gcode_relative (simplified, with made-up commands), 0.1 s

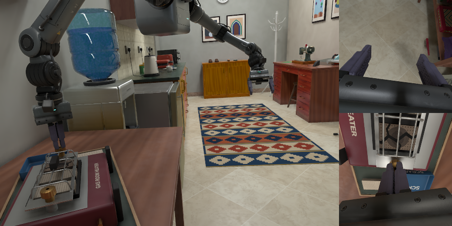R -141 -650 135, 0 0 -100, -61 -79 0, 7. L 443 138 139, 14 -73 -67, -99 -17 -3, 94. Base. Camera 403 -1167 378, -33 91 -25, 94 32 -8

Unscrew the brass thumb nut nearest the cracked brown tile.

T1 G91 G1 X0.0 Y0.0 Z0.0 A0.0 B0.0 C12.1 S8.5
